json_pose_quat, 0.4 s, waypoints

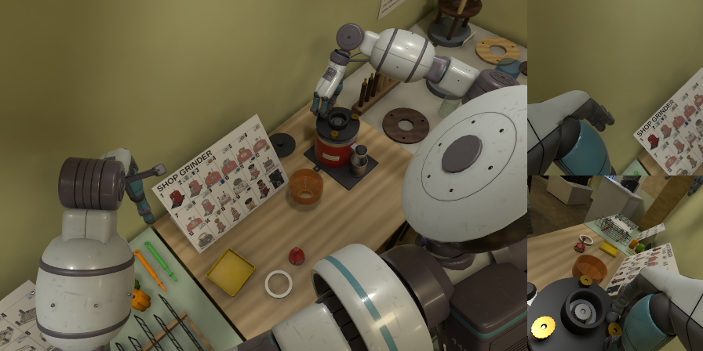R 724 -158 213, 0 4 -100, -33 94 4, 19, tips 21 38 154, 34 77 155, 9 77 155. L 517 479 509, 0 0 -100, -100 0 0, 119, tips 21 14 152, 30 -130 154, 6 -130 154. Base. Camera -4 361 1208, 51 -18 -85, -45 -89 -9
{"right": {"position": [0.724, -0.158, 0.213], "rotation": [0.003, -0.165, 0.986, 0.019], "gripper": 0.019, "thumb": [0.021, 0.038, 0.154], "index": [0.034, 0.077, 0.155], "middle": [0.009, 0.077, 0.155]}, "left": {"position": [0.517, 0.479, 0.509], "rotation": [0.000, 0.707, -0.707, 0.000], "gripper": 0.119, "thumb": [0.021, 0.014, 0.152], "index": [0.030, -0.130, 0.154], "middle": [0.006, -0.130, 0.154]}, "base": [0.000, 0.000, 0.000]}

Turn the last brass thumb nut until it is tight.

{"right": {"position": [0.724, -0.159, 0.211], "rotation": [0.004, -0.163, 0.986, 0.018], "gripper": 0.000, "thumb": [0.026, 0.077, 0.136], "index": [0.031, 0.056, 0.147], "middle": [0.008, 0.058, 0.146]}, "left": {"position": [0.517, 0.480, 0.509]}}
